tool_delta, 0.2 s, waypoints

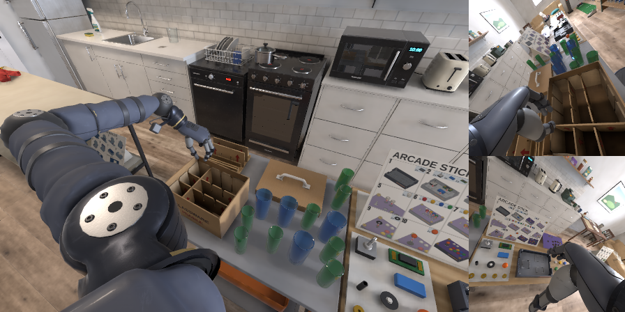R 452 205 -26, 0 100 0, 81 0 58, 96, tips 15 -12 123, 21 106 124, 4 106 125, -13 107 122, -28 104 102. L -121 486 537, 5 100 -5, -99 5 13, 17, tips 15 -31 124, 23 -63 125, 7 -63 125, -10 -40 66, -22 -39 59. Base. Head 54 42. Camera 1475, 0 67 74, 100 0 0

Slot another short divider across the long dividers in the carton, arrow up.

R500500500 L478493499500498482501t500501500i500500500m500500500r500500500l501500500 B500500500 E500500
